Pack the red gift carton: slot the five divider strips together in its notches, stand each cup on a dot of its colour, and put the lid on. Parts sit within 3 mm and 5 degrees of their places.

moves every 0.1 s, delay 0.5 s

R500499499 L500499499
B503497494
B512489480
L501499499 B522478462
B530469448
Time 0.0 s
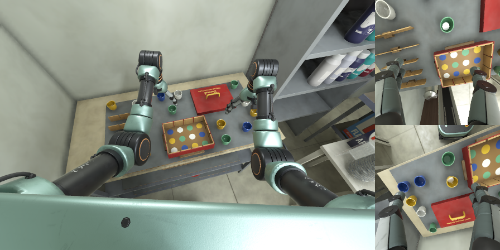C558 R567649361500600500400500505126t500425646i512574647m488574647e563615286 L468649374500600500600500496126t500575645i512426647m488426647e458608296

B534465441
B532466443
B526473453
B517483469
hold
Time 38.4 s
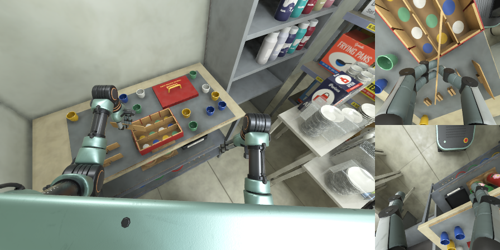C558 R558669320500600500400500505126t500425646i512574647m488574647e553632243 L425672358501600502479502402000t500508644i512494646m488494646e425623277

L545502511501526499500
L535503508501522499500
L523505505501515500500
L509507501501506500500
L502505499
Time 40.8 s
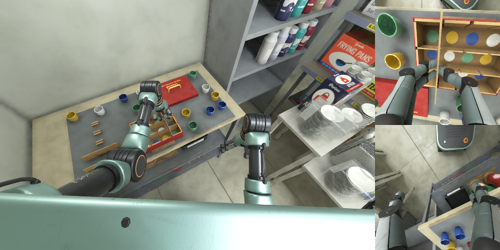C558 R558670320500600500400500505126t500425646i512574647m488574647e552632243 L469676369509599505412510453000t500508644i512494646m488494646e454617287

L499506498t500481489m500516492
hold
hold
L500500498498500501500
L500495497497500502500
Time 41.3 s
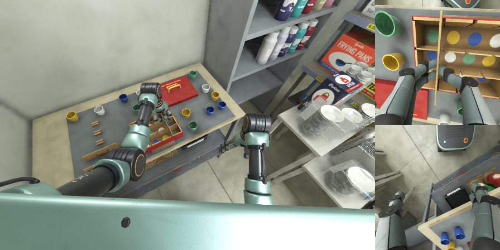C558 R558670320500600500400500505126t500425646i512574647m488574647e552632243 L469679370510599505413511453000t500507644i512494646m488493646e454617288

L499494497
L497495497500501500500
L497500496
L498503498500500500500
L500505499
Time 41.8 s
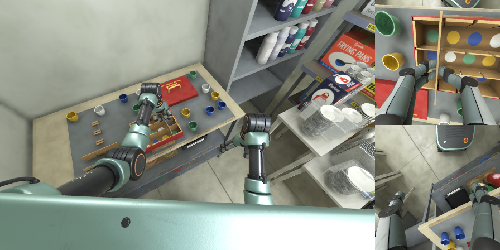C558 R558670320500600500400500505126t500425646i512574647m488574647e552632244 L469679370510599504413510453000t500507644i512494646m488493646e454617289

L500506500
L500505499
L499505499
hold
hold
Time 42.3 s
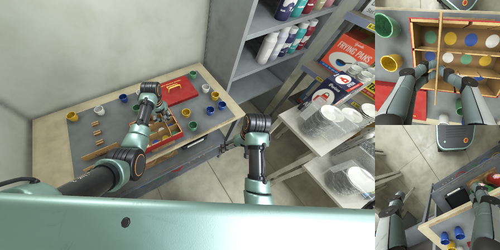C558 R558669320500600500400500505126t500425646i512574647m488574647e553632243 L468679369509600502412509453000t500508644i512494646m488493646e454617288

L497498498501500498500
L497493498502500496500
L500493499502501496500
L503496500
L503500500
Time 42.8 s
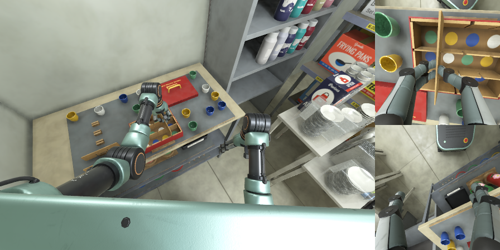C558 R558670320500600500400500505126t500425646i512574647m488574647e552632244 L468679369509600503412509453000t500507644i512494646m488493646e453617289

L502503499
L500505499
L500506499
L499504499
L500502499
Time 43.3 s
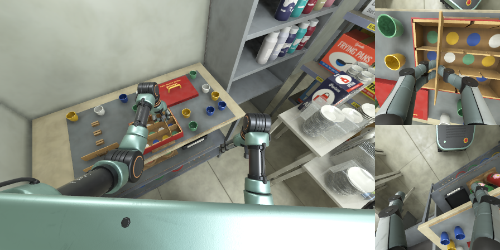C558 R558669320500600500400500505126t500425646i512574647m488574647e553632243 L468678369513599504412514454000t500507644i512493646m488493646e453618287

hold
L500501499
Lt500482490m500517491
hold
hold
